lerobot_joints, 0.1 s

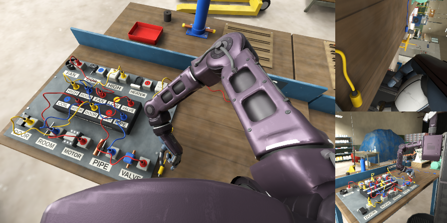R joints 84 0 -137 95 141 -74 161, 200 0 58, -73 32 -60, -40 -92 0, 16, tips 13 19 104, 12 60 105, 6 36 62, -8 34 55, -18 32 50. Torso joints 730. Base. Head 0 62. Camera 115 -1 612, 47 0 -88, 0 -100 0
{"j1.pos": 84.1, "j2.pos": -0.1, "j3.pos": -137.1, "j4.pos": 95.4, "j5.pos": 141.0, "j6.pos": -73.7, "j7.pos": 160.8, "grip.pos": 20, "thumb_x.pos": 12.5, "thumb_y.pos": 19.3, "thumb_z.pos": 104.3, "index_x.pos": 12.4, "index_y.pos": 59.7, "index_z.pos": 105.1, "middle_x.pos": 5.7, "middle_y.pos": 35.9, "middle_z.pos": 62.0, "ring_x.pos": -8.5, "ring_y.pos": 34.1, "ring_z.pos": 55.4, "little_x.pos": -18.1, "little_y.pos": 32.4, "little_z.pos": 49.9, "t1.pos": 730.1, "forward.pos": 0.0, "left.pos": 0.0, "turn_left.pos": 0.0, "pan.pos": 0.0, "tilt.pos": 62.1}

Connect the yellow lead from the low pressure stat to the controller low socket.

{"j1.pos": 83.9, "j2.pos": -0.2, "j3.pos": -137.0, "j4.pos": 95.0, "j5.pos": 141.1, "j6.pos": -73.9, "j7.pos": 160.7, "grip.pos": 20, "thumb_x.pos": 12.6, "thumb_y.pos": 18.8, "thumb_z.pos": 104.2, "index_x.pos": 12.2, "index_y.pos": 59.6, "index_z.pos": 105.1, "middle_x.pos": 5.7, "middle_y.pos": 36.0, "middle_z.pos": 62.2, "ring_x.pos": -8.5, "ring_y.pos": 34.1, "ring_z.pos": 55.4, "little_x.pos": -17.9, "little_y.pos": 32.3, "little_z.pos": 49.8, "t1.pos": 730.1, "forward.pos": 0.0, "left.pos": 0.0, "turn_left.pos": 0.0, "pan.pos": 0.1, "tilt.pos": 62.0}
